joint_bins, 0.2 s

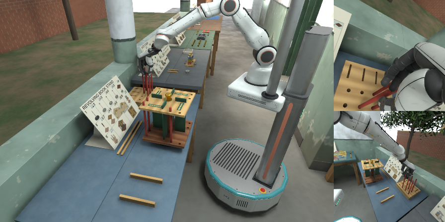R joints -31 37 84 -42 33 42, 721 347 242, 0 0 -100, 100 9 0, 22, tips 21 45 177, 34 88 178, 9 88 178, -14 57 94, -30 56 85. Torso joints 575. Base. Camera -262 1303 816, 54 -64 -55, -77 -63 -1

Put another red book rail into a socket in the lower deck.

128 127 128 129 128 127 25 128 132 128 128 125 128 128 124 128 128 128 128 128 128 128 128 128 128 128
